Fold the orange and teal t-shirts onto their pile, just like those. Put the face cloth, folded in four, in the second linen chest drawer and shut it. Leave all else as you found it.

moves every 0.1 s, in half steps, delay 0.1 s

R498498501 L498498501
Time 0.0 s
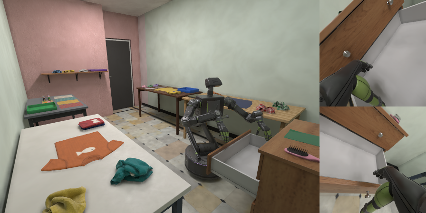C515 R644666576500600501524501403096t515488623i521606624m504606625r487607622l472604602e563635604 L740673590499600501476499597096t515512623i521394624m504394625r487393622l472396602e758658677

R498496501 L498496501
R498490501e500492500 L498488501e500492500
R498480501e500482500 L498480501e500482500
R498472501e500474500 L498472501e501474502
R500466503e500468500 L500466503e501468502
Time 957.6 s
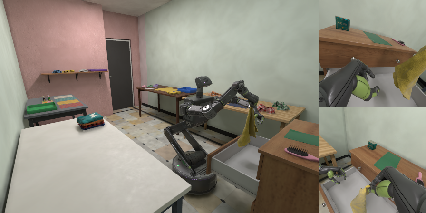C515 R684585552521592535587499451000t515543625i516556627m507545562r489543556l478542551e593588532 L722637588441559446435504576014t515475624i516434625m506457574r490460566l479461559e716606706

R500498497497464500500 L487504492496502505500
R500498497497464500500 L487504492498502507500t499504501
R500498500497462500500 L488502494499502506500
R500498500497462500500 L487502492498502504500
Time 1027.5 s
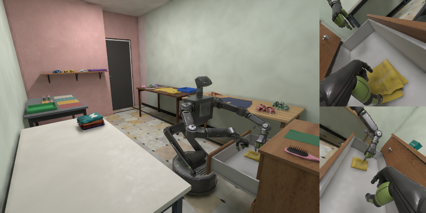C515 R665670536515598510592483534018t515524625i515570625m507543574r490540566l479539559e561625526 L729697581500600500576500565047t515496624i515410625m506457574r490460566l479461560e721630660

L495444489
L494450492
L494456492
L495472494
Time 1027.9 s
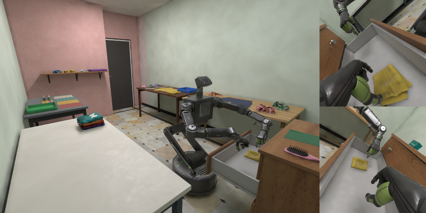C515 R665670536515598510592483534018t515524625i515570625m507543574r490540566l479539559e561625526 L728687579500600500576500565047t515496624i515410625m506457574r490460566l479461560e723625660

hold
hold
L498498501
Rt500501500
Rt515507500i500508501m499500505r500500501
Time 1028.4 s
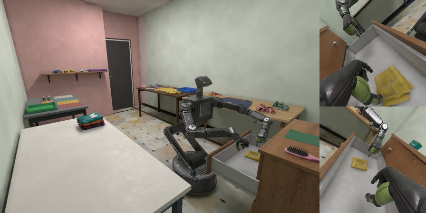C515 R665670536515598510592483534018t515524625i515570625m507543574r490540566l479539559e561625526 L728683578500600500576500564047t515496624i515410625m506457574r490460566l479461560e723624660

Rt539525492i499538496m498511532r500498515l500499506
Rt549544476i504556485m496554551r497523547l497506529
Rt534557461i507555475m497598528r492575548l487539544
Rt501558456i509532480m500596493r493604511l479576522
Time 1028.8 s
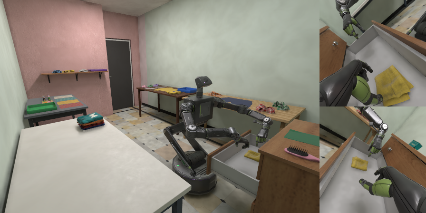C515 R665670536515598510592483534024t563556611i517617618m503574622r489548602l480542580e561625526 L728683578500600500576500565047t515496624i515410625m506457574r490460566l479461560e723624660

Rt486539471i508514489l484574495
Rt490516488i505506494m502510492r500524487l495539486
Rt497500502i502484510m500490507r501501499l500508494
Rt501488512i497432514m500445521r502472516l501492506
